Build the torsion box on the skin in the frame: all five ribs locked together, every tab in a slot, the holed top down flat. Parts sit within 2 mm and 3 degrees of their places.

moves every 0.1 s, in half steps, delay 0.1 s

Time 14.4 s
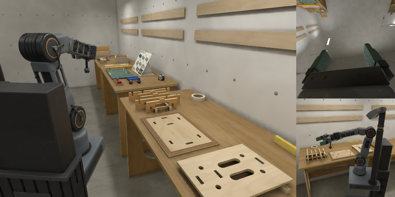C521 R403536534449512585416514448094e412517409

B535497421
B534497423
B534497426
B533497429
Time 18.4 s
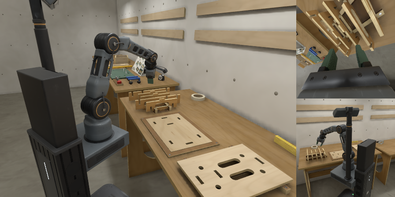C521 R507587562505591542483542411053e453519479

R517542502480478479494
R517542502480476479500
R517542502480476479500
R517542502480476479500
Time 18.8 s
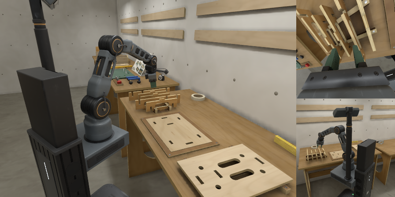C521 R512598562515595527508526404040e457521485

R517542502480476479500
R515542503481478481500
R514538501483480482500
R512530500485482485500
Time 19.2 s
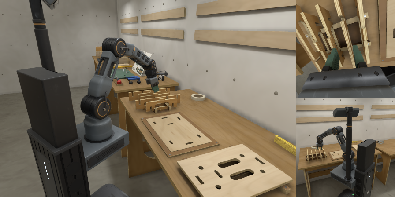C521 R516607563526595516527508404040e459525491

R507522501490486490500
R504512500494494494500
hold
R500500500500500500500
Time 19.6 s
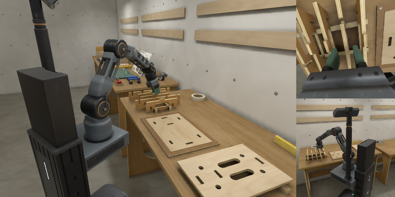C521 R517611563531594512535500406040e460527494

hold
R500502500
R505516502
R511534503
R516550505
R519556506
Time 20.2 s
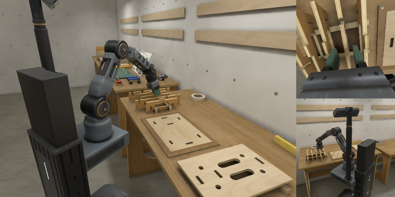C521 R518615564531594512535500406040e462528496

R517550507502500499500
R513538507502500499460
R506524503
R503514501
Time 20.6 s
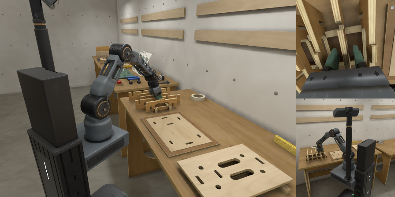C521 R522625565531594512535500406040e466533501

hold
hold
hold
hold
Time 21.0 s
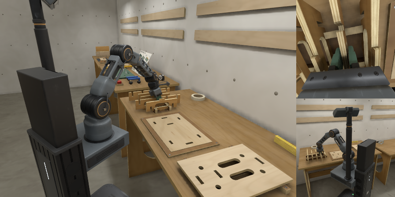C521 R522627565531594512535500406018e467534501

hold
hold
R500468500
R501432502
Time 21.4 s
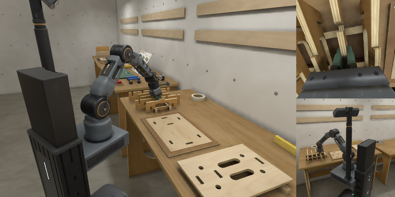C521 R522627565531594512535500406012e467534501

R502406499
R502402499
R501412502
R501432502
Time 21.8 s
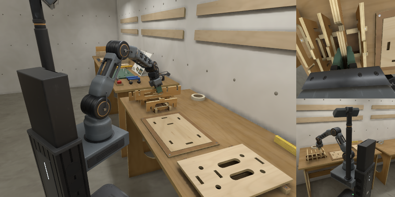C521 R522607565531594512535501406012e463528496

R500464500
R500490500
hold
hold
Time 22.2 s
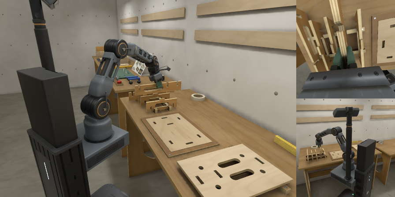C521 R522600565531594512535500406012e461526493

R510496481500488500500
R522492461500476500500
R529488445500468500500
R532490442500466500500
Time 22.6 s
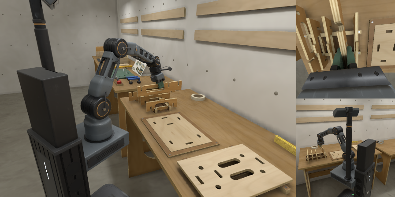C521 R525599559529594516547500412012e461525490

R533490439500464500500
R531488440500464500500
R531488440500464500500
R531490440498464501500
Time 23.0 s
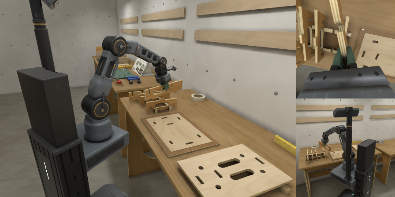C521 R532597548525594523567501426012e462522482

R534492441497464499500
R532492442499464498500
R531494440500464500500
R530496438500462500500
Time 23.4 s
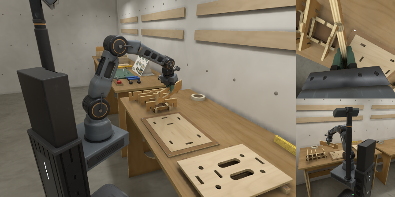C521 R539595535518594528585500447012e463521477

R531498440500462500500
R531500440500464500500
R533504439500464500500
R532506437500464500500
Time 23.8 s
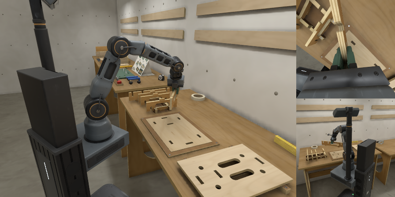C521 R545595521509594532596500473012e468522473

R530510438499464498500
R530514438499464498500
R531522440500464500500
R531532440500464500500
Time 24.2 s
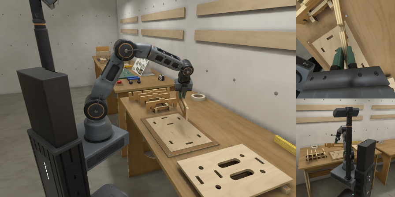C521 R553598506499594533600500504000e475525469

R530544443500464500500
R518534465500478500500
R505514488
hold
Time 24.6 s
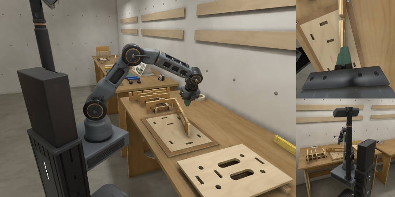C521 R558605496492594533597500524000e484530467

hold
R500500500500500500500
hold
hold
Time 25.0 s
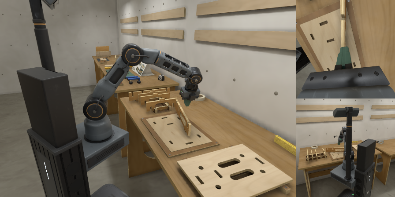C521 R558605496492594533597500524000e484530467

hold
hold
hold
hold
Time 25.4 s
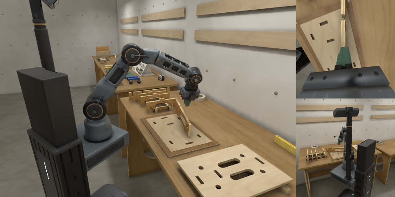C521 R558605496492594533597500524000e484530467

R492508507500510500540
R484516513497522499500
R481518515497524499500
R483516511497520499500
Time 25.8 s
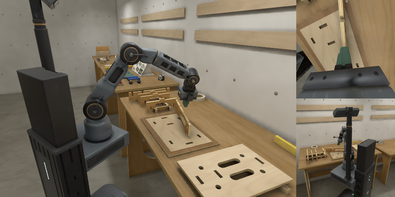C521 R556607498496595532599500514000e482529467

R491510505500512500500
R496504502500504500500
R500500500
hold
